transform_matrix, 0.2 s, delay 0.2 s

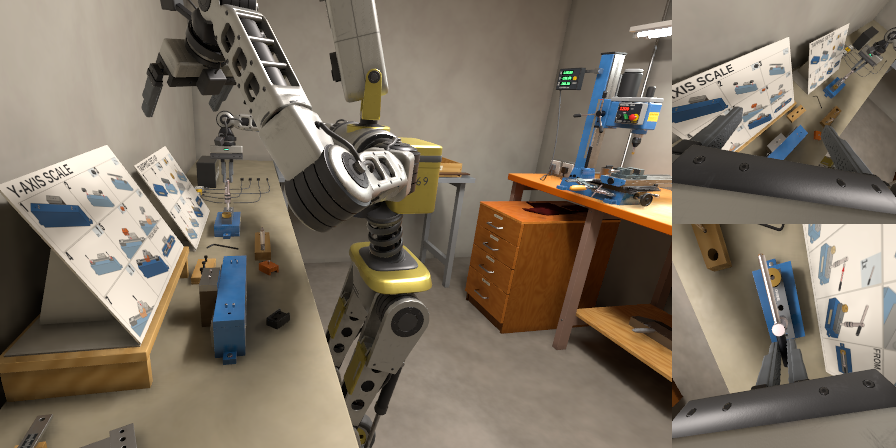R 405 -518 172, 0 15 -99, 100 0 0, 11. L 423 188 452, 41 -62 -67, -79 -60 8, 110. Base. Camera 306 912 480, -20 -93 -32, -98 20 5
right matrix: 0.001 1.000 0.001 0.405 0.989 -0.001 0.147 -0.518 0.147 0.001 -0.989 0.172; gripper: 0.011
left matrix: 0.452 -0.794 0.407 0.423 -0.499 -0.603 -0.623 0.188 0.740 0.079 -0.668 0.452; gripper: 0.110
base: 0.000 0.000 0.000

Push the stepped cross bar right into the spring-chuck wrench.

right matrix: 0.000 1.000 0.001 0.405 0.989 0.000 0.149 -0.517 0.149 0.001 -0.989 0.172; gripper: 0.026
left matrix: 0.452 -0.794 0.407 0.423 -0.498 -0.603 -0.623 0.189 0.740 0.079 -0.668 0.452
